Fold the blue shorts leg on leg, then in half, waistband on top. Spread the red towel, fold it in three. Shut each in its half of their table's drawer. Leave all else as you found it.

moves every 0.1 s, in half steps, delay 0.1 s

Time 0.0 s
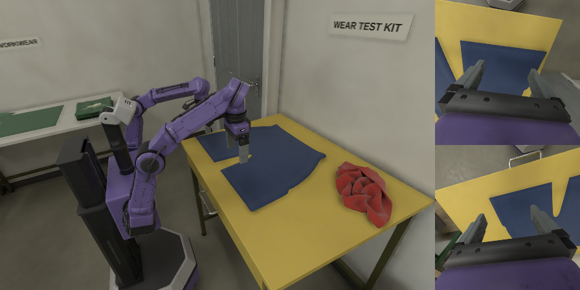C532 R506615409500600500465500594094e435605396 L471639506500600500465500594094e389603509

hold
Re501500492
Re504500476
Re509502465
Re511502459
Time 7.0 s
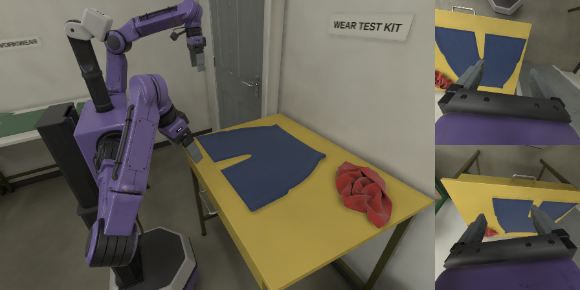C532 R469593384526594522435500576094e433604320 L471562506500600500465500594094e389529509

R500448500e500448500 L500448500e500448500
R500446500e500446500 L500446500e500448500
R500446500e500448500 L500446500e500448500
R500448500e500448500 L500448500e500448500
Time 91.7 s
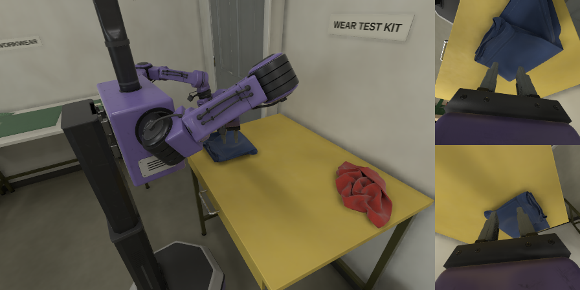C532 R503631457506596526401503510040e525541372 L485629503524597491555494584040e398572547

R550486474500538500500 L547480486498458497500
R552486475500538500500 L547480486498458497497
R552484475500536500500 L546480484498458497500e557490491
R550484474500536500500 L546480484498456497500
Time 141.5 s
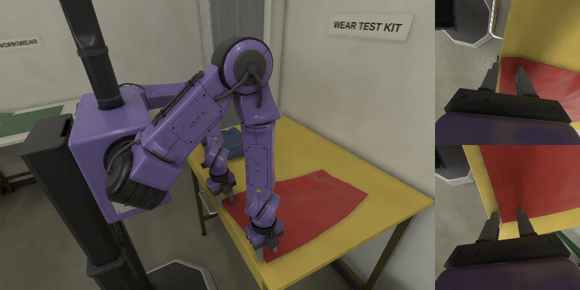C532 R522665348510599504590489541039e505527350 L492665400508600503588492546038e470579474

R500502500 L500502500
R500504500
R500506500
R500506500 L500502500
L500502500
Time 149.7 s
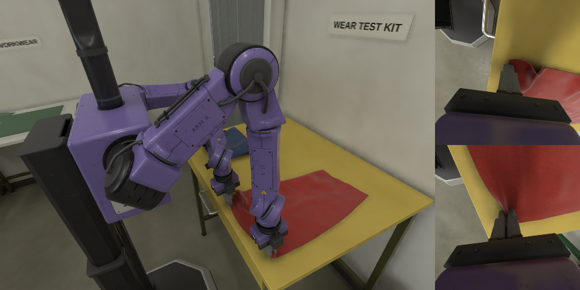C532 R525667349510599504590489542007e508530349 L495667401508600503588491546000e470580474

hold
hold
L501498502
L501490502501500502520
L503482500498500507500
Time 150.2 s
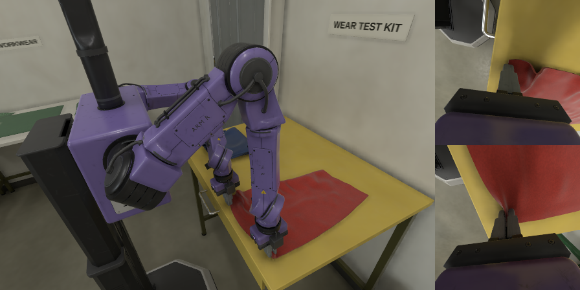C532 R525667349510599504590489541008e508530349 L495667401508600503588491546000e470580474

L506478501495500514536
L510482503494500512500
L512488503
L510496503
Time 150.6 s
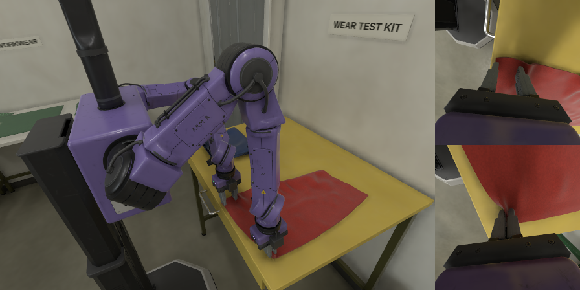C532 R525667349510599504590489542008e508530349 L496664402503600501589497546038e469579475

L507500502
hold
hold
hold
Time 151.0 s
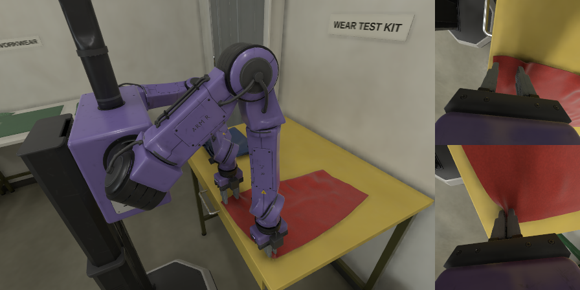C532 R525667349510599504590489542008e508530349 L497663402502600501589498546038e469578475

hold
hold
L502500499
hold
L503502498
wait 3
L497500500
L493500498
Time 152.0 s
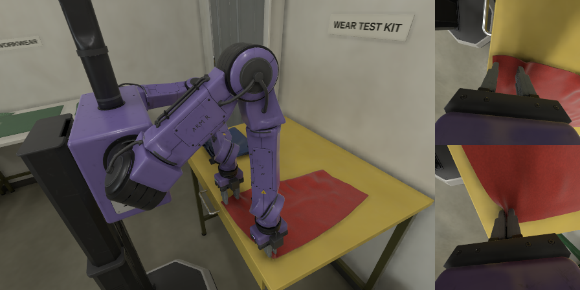C532 R525667349510599504590489542008e508530349 L498663402502600501589498546038e469579475

L488500494500498500500e500502500
L484502492e500504500
L483504491e502502496
L483506491500498500500e502500496
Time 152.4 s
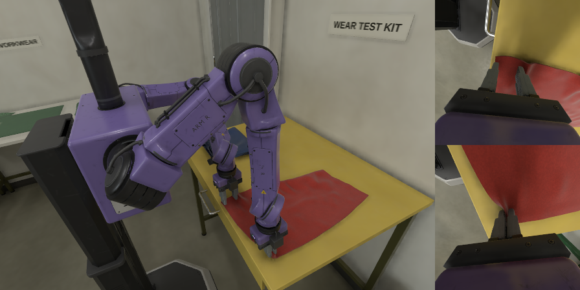C532 R525667349510599504590489541008e508530349 L496663401502600501588498547038e469579475

L488508494e502504493
L492510496e500508497
hold
hold
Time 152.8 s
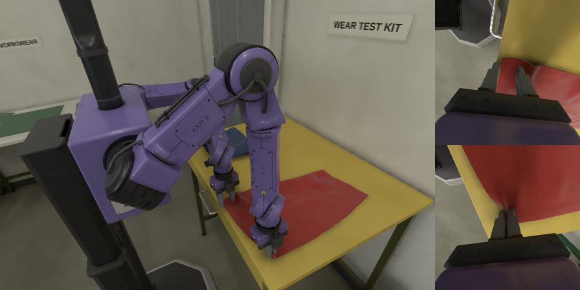C532 R525667349510599504590489541008e508530349 L493665400502600501588498548038e470579475

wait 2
L500502500
L500504500
hold
L503504500
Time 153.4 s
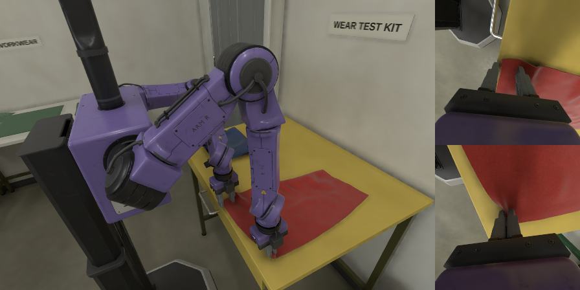C532 R525667349510599504590489542008e508530349 L493665400502600501588498548038e470580475

L503504500
hold
L500504500
L500504500
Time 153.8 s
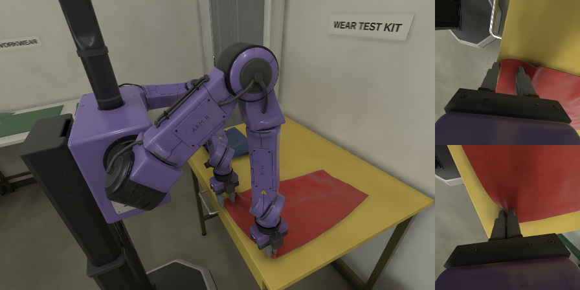C532 R525667349510599504590489541008e508530349 L493666400502600501588498548038e470580474

L500504500
L502504499
L502506499
hold
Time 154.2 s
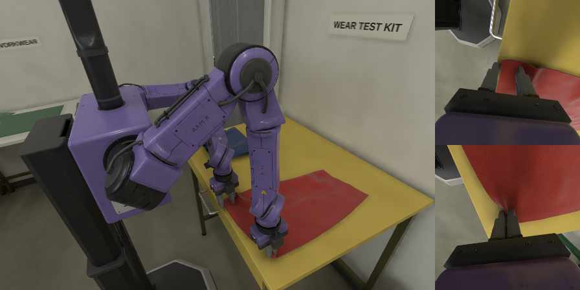C532 R525667349510599504590489541008e508530349 L493666400502600501588498548038e470580474

L503504500500500500495
L505504504
L508504504500500500494
L508504504
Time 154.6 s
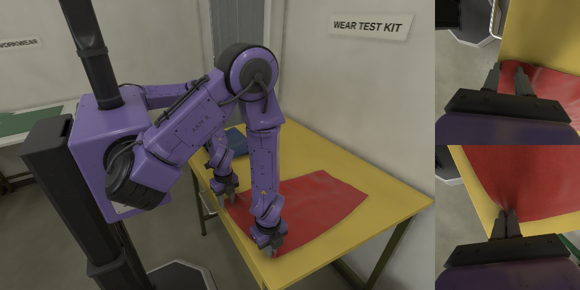C532 R525667349510599504590489541008e508530349 L493667400502600501588498548033e470581474

L508504504501500502494
L509504505
L509506505500500500495
L509506505500500500500
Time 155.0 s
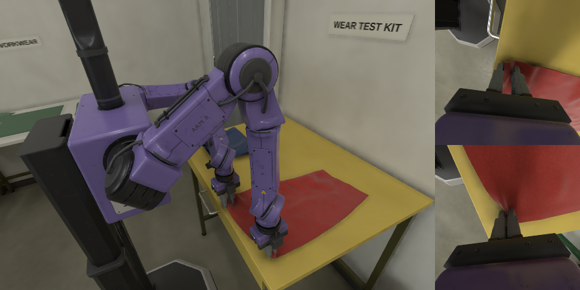C532 R525667349510599504590489541008e508530349 L494667401502600501588498548021e470581474

L508506504500500500495
L508506504
L508506504500500500497
L508506504
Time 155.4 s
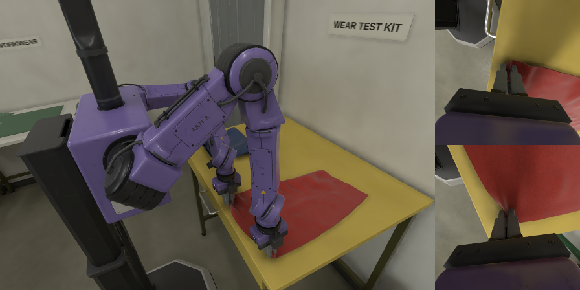C532 R525667349510599504590489541008e508530349 L496667401502600501588497548011e470580474

hold
L505506504
hold
hold
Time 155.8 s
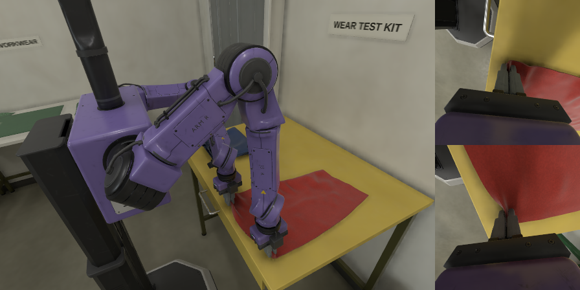C532 R525667349510599504590489541008e508530349 L496667402503600501588497548007e470580474

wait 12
L501508502
hold
L501506502
hold
hold
hold
L501508502
hold
L501506502
hold
hold
hold
L501508502
hold
L501506502
hold
hold
hold
L501508502
hold
L501506502
hold
hold
hold
hold
L501508502
hold
L501506502
hold
hold
hold
hold
hold
L501508502
hold
L501506502
hold
hold
hold
L501508502
hold
hold
hold
hold
R501504502 L501506502
hold
R500502500 L501504502
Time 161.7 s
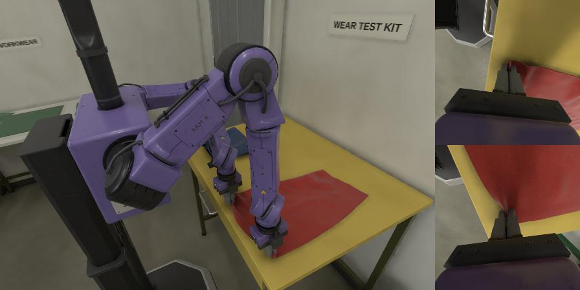C532 R525667349510599504590489542008e508530349 L496667402503600501588497548007e470580474

R501498502 L502500503
R504492502502500499500 L506494505503502498500
R505482504502502499500 L515484509505506494500
R508460507502502496495 L524462514507510489500
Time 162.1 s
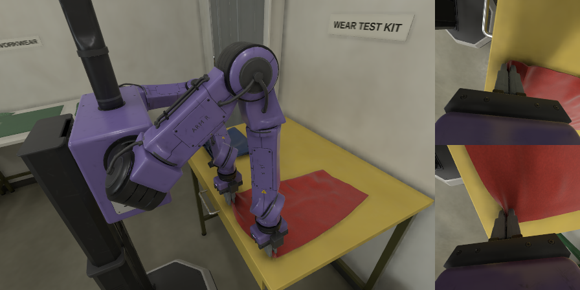C532 R525667350510599504590489541007e507529348 L497667402503600502588496547007e470580474

R510440510502502496500 L532440521506512488500e495460516
R513426513504502495500 L536426527507510487500
R518422516504502495500 L538422529506508485500
R523422523505502491500 L540422532506506485500e488456520
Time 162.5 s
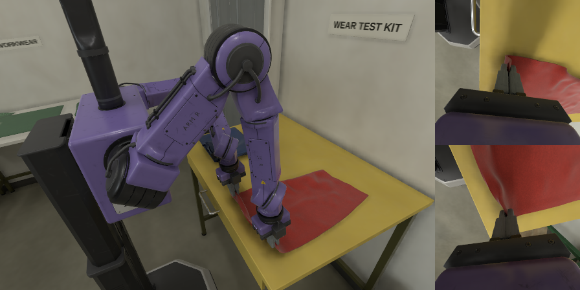C532 R527656351513599506591486540005e503522342 L502657406511599505590488541007e469573476

R531424529506500488500 L541424534506502485500e484458522
R535426536505500486500 L542426538507500487500e483460524
R538426539505500486500 L539426541506500488500e484460518
R541426539506500488500 L539426541507500489500e482460519
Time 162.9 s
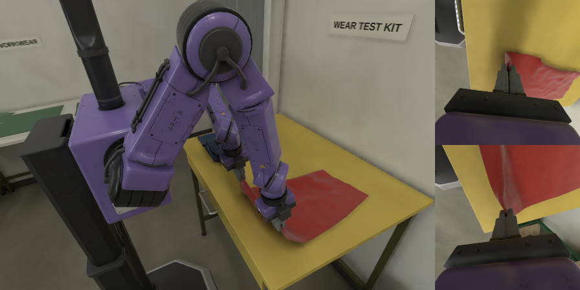C532 R532645355518598508590480539005e494514332 L509645411518598508590480540007e467566480

R541428539506500488500 L538428539504500489500
R543428540504500489500 L541428539506500488500
R543430540504500489500e477490470 L539428541504500489500
R543428542504500489500 L539428541505500491500
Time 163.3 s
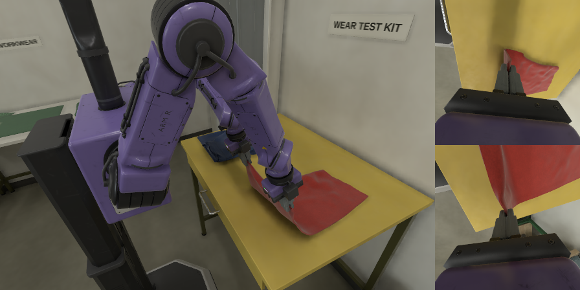C532 R540631363526596511588472539005e488510326 L516631418526596511588472539007e463559483

R543428542507500489500 L539428541505500491500e481474515
R543428540506500488500 L541428539505500491500e483476514
R542428538506500488500 L542428538504500489500e483478514
R542428538506500488500 L542428538506500488500e485476509
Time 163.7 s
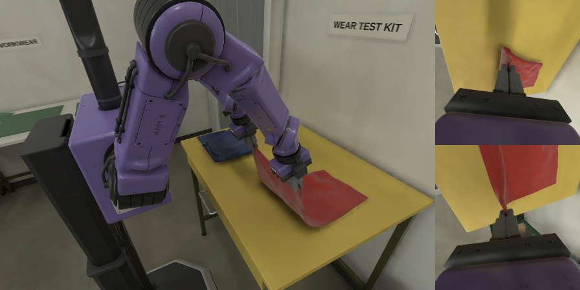C532 R547618370532594514586465538005e485509322 L523619425531594514586466538006e460554486

R545426538506500488500 L543428540507500487500e485476507
R545426538506500485500 L545426538507500487500e486478505
R547428537506500485500 L545426536506500485500e488478501
R547428537506500485500 L545426536506500485500e490484503
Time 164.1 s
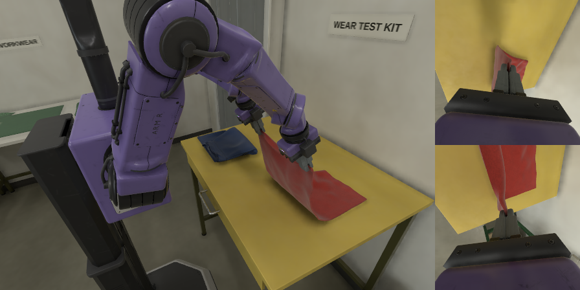C532 R554606376538591517583458536005e483508321 L531606432538591517584458536006e457550487

R547426537507500487500 L545426538506500485500
R545426538507500487500 L545428538506500488500
R547426537505500486500 L547428537506500488500
R547428537505500486500 L547426534506500488500
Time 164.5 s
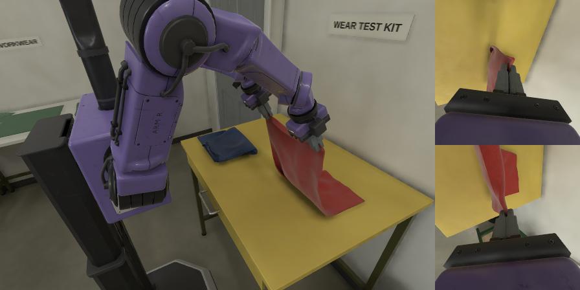C532 R562593383545587520580451535004e482508321 L538594438545587520580451535006e456547488

R548428536506500485500e506502511 L548428536506500485500e498488494
R547428537506500485500e509504508 L548426536506500485500e501492494
R548428536506500485500e510504510 L548428536506498485500e502494493
R550428535506500485500 L550428535506500485500
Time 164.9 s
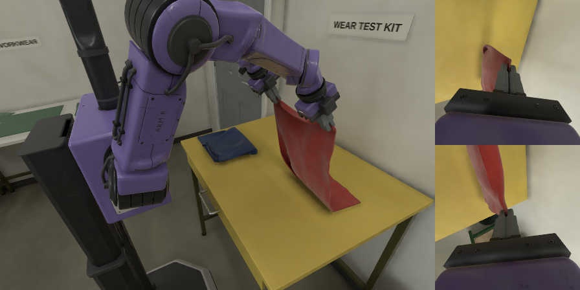C532 R571581389552583522576444533004e483508324 L547581444551583523576444533006e455544487

R551428534508500484500 L550428535506500485500
R551428534508500484500 L551428534506500485500
R551428534506500485500 L551428534507500487500
R552428531506500488500 L553428532507500487500e514494476
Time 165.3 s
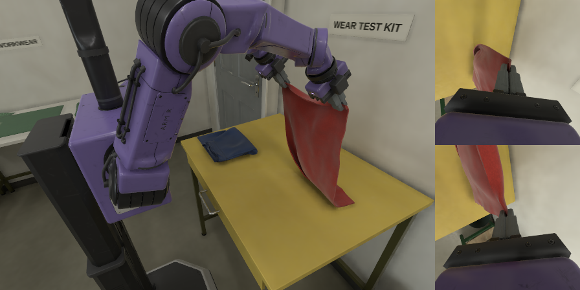C532 R579569395559577525571436531004e485508327 L555569450558578526571437531006e456542484

R553430532506500488500 L553430529506500488500e516496472
R555430531506500488500 L555432531505500486500e519498470
R556430533507500487500 L555432531505500486500e517494464
R555430531507500487500 L555430531506500485500e521494458
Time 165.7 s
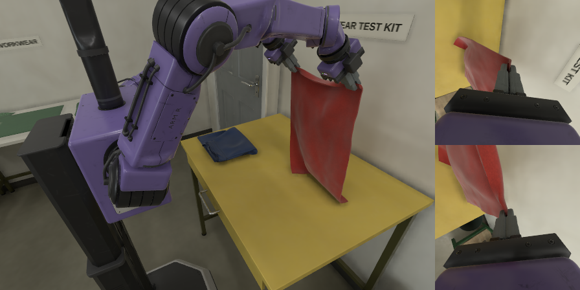C532 R589557400563573527567431529004e489510331 L565557456563573528567431529006e459541479

R555430531506500485500 L555430531506500485500
R556430530506500485500 L556430530506500485500
R558432529506500485500 L558432529506500485500
R551442524505500486500 L551442524506500488500
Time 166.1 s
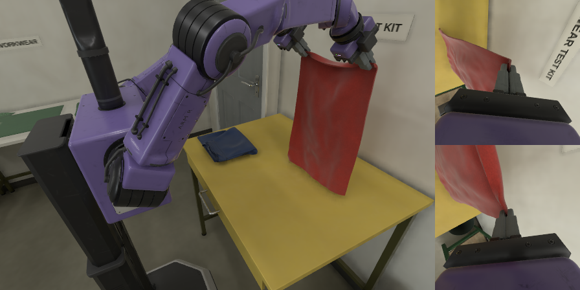C532 R598545405568567530561425526004e494514337 L574545461568567530561426527006e463540471

R540456519504500489500 L541456516505500491500
R523474510504500492500 L525474509
hold
L501494502502500496500
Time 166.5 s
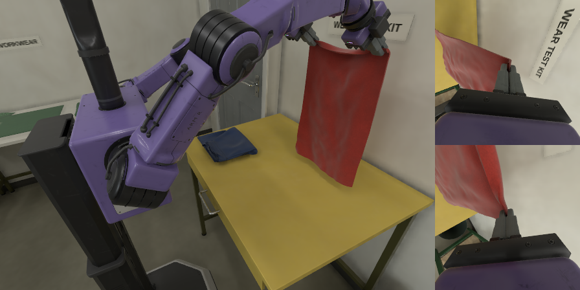C532 R605538408572562531557422525004e498518342 L581539464571563532558423525006e466540459

hold
L498498501
hold
hold
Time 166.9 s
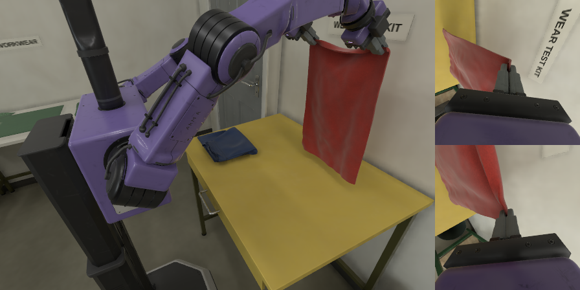C532 R604538408572562532557421525004e498518342 L581538464572562532557422524006e466539459

hold
R502498499 L499498498
hold
L497498500
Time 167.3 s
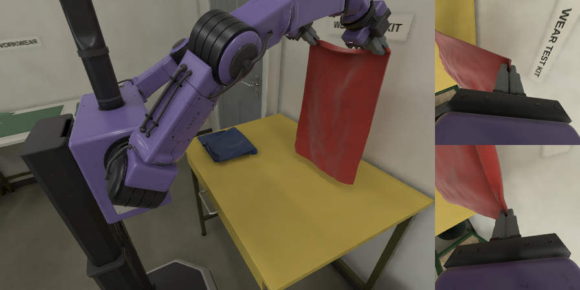C532 R605538408572562532557421524004e498518342 L581538464572562532557421524006e466539459

hold
hold
hold
hold
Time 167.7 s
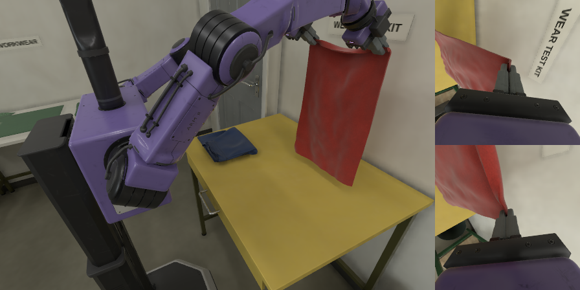C532 R605538408572562532557421524004e498518342 L581538464572562532557422524006e466539459

hold
hold
hold
hold
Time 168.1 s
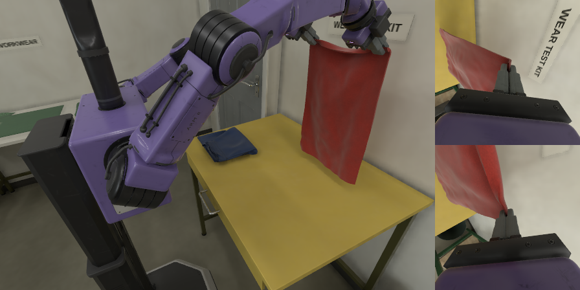C532 R605538408572562532557421525004e498518342 L581538464572562532557422524006e466539459

hold
hold
hold
hold
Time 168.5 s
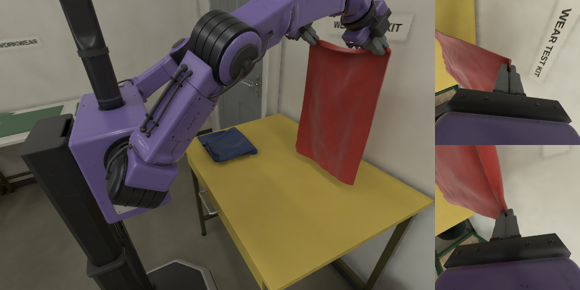C532 R605538408572562532557421525004e498518342 L581538464572562532557422524006e466539459

hold
hold
hold
hold
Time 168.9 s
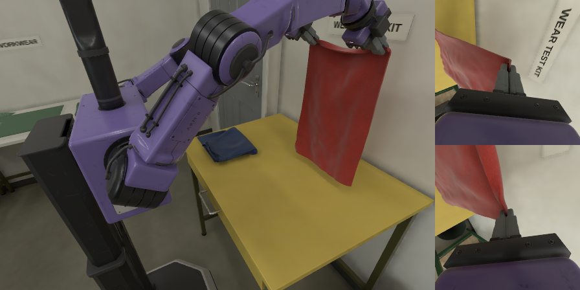C532 R605538408572562532557421525004e498518342 L581538464572562532557422524006e466539459

hold
hold
hold
hold
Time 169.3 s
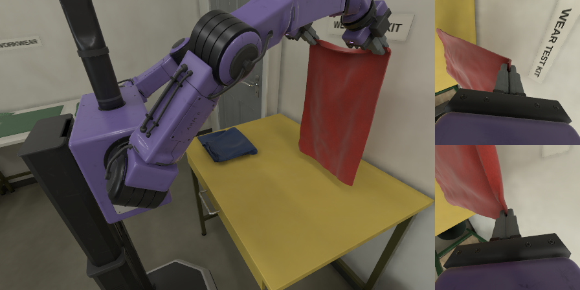C532 R605538408572562532557421525004e498518342 L581538464572562532557422524006e466539459

hold
hold
hold
hold
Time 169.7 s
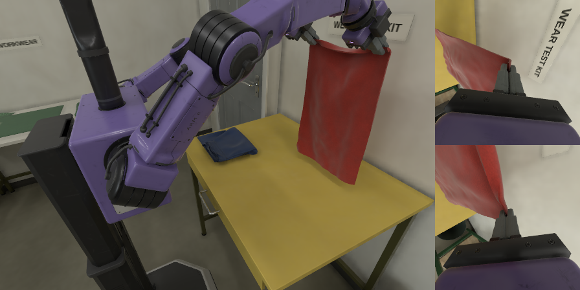C532 R605538408572562532557421525004e498518342 L581538464572562532557422524006e466539459

hold
hold
hold
hold
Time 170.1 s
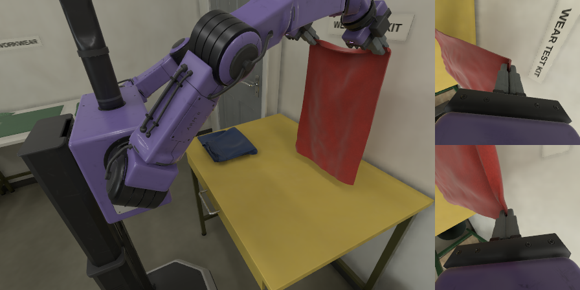C532 R605538408572562532557421525004e498518342 L581538464572562532557422524006e466539459

hold
hold
hold
hold
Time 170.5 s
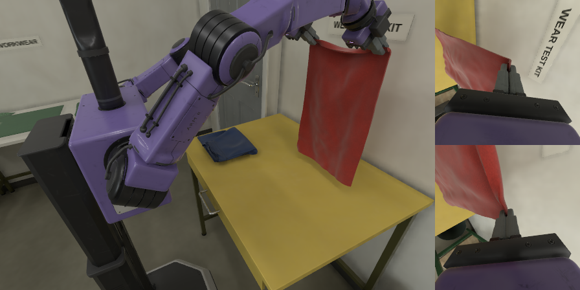C532 R605538408572562532557421525004e498518342 L581538464572562532557422524006e466539459

hold
hold
hold
hold
